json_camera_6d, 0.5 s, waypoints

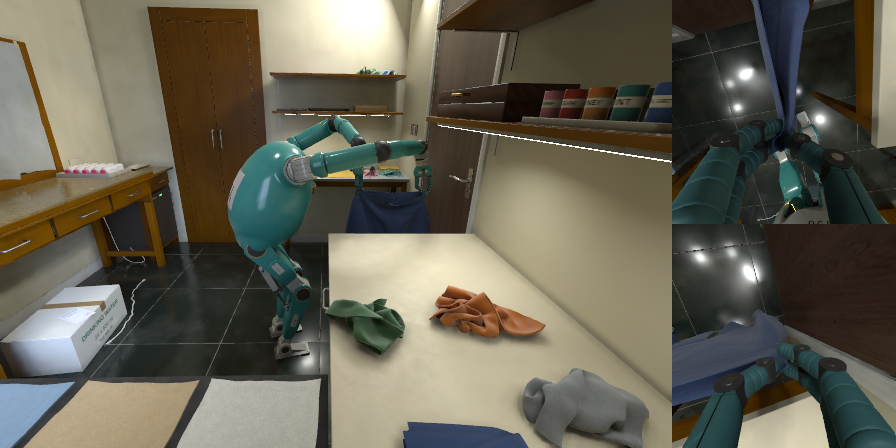R 461 -165 1573, 22 89 39, 97 -15 -21, 0, tips 0 -7 147, 12 1 146, -12 4 146. L 113 -171 1568, 2 93 37, -21 36 -91, 0, tips 0 5 146, 12 -9 146, -12 -7 148. Base. Camera 1347, 1 -93 -36
{"right": {"position": [0.461, -0.165, 1.573], "rotation": [0.125, -0.426, 0.896, 0.967, -0.150, -0.206], "gripper": 0.000, "thumb": [0.000, -0.007, 0.147], "index": [0.012, 0.001, 0.146], "middle": [-0.012, 0.004, 0.146]}, "left": {"position": [0.113, -0.171, 1.568], "rotation": [0.977, 0.064, -0.201, -0.211, 0.363, -0.908], "gripper": 0.000, "thumb": [0.000, 0.005, 0.146], "index": [0.012, -0.009, 0.146], "middle": [-0.012, -0.007, 0.148]}, "base": [0.000, 0.000, 0.000]}

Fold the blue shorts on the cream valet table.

{"right": {"position": [0.465, -0.165, 1.572], "rotation": [0.134, -0.430, 0.893, 0.963, -0.155, -0.220], "gripper": 0.000, "thumb": [0.000, 0.025, 0.126], "index": [0.012, -0.020, 0.133], "middle": [-0.012, -0.017, 0.134]}, "left": {"position": [0.109, -0.170, 1.567], "rotation": [0.976, 0.080, -0.204, -0.219, 0.361, -0.906], "gripper": 0.000, "thumb": [0.000, -0.025, 0.126], "index": [0.012, 0.014, 0.135], "middle": [-0.012, 0.018, 0.134]}, "base": [-0.002, -0.005, 0.000]}
